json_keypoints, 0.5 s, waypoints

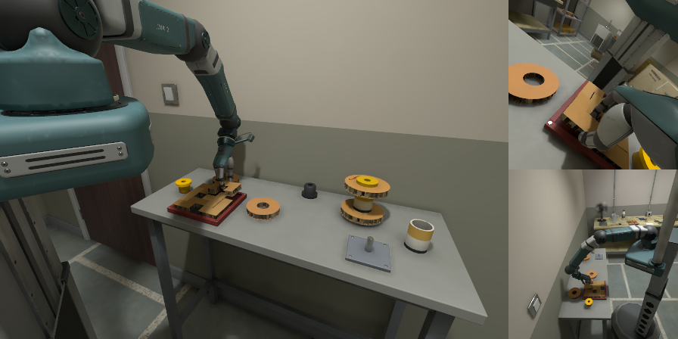R 410 322 57, 6 -11 -99, -81 -58 2, 18, tips 16 23 124, 15 68 125, 6 44 67. Base. Camera 113 -414 439, 45 81 -38, 87 -49 -1
{"arm": {"points": [402.6, 335.7, 175.8, 425.7, 333.0, 56.5, 394.8, 310.9, 57.1], "thumb": [15.5, 23.4, 124.2], "index": [15.5, 68.3, 125.4], "middle": [6.4, 44.3, 67.2]}, "base": [0.0, 0.0, 0.000]}

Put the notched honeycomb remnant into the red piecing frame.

{"arm": {"points": [402.7, 335.6, 163.6, 419.5, 328.7, 44.4, 400.9, 315.4, 44.7], "thumb": [15.3, 27.9, 123.8], "index": [15.2, 64.3, 124.8], "middle": [6.4, 44.3, 67.1]}}
